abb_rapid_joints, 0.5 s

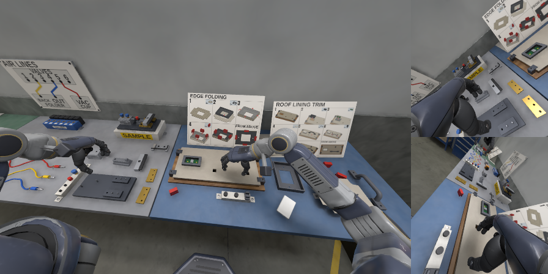R joints 43 59 -71 100 77 -77 -26, 452 -70 100, 1 0 -100, 28 96 0, 62, tips 15 8 124, 24 85 125, 6 85 126, -10 40 66, -22 39 60. L joints 103 70 -61 115 79 -87 3, 362 428 200, 0 0 -100, -100 0 0, 61, tips 15 -9 124, 24 -84 125, 7 -84 125, -10 -41 66, -21 -39 59. Torso joints 592. Base. Head 7 43. Camera 115 11 596, 72 9 -68, 12 -99 0
T_ROB_R: MoveAbsJ [42.9,59.2,-71.4,100.2,76.8,-77.3,-26.1], vmax, fine, tool0;
T_ROB_R: g_MoveTo 61.7;
T_ROB_R: Set_thumb [14.9,8.4,124.4];
T_ROB_R: Set_index [23.7,85.0,125.2];
T_ROB_R: Set_middle [5.9,85.3,125.7];
T_ROB_R: Set_ring [-10.1,40.0,65.8];
T_ROB_R: Set_little [-21.7,39.2,59.7];
T_ROB_L: MoveAbsJ [102.8,69.6,-60.6,114.5,78.9,-87.2,2.9], vmax, fine, tool0;
T_ROB_L: g_MoveTo 60.6;
T_ROB_L: Set_thumb [14.6,-8.6,124.0];
T_ROB_L: Set_index [23.8,-84.4,125.2];
T_ROB_L: Set_middle [6.6,-83.9,124.9];
T_ROB_L: Set_ring [-9.8,-40.7,65.8];
T_ROB_L: Set_little [-21.2,-38.8,59.4];
Set_torso [591.6];
Set_base [0.0,0.0,0.0];
Set_head [6.9,43.1];

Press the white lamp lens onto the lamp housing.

T_ROB_R: MoveAbsJ [69.9,54.6,-73.6,111.5,79.3,-83.8,-30.3], vmax, fine, tool0;
T_ROB_R: g_MoveTo 62.2;
T_ROB_R: Set_thumb [14.9,8.3,124.7];
T_ROB_R: Set_index [23.7,85.2,125.6];
T_ROB_R: Set_middle [5.9,86.2,125.2];
T_ROB_R: Set_ring [-10.2,39.9,65.5];
T_ROB_R: Set_little [-21.5,39.2,59.8];
T_ROB_L: MoveAbsJ [102.7,69.6,-60.7,114.5,78.7,-87.1,3.0], vmax, fine, tool0;
T_ROB_L: g_MoveTo 60.3;
T_ROB_L: Set_thumb [14.6,-8.9,123.7];
T_ROB_L: Set_index [23.8,-84.4,125.3];
T_ROB_L: Set_middle [6.6,-83.8,125.0];
T_ROB_L: Set_ring [-9.9,-40.4,65.0];
T_ROB_L: Set_little [-20.6,-39.0,58.7];
Set_base [0.1,-0.1,0.0];
Set_head [6.8,43.1];
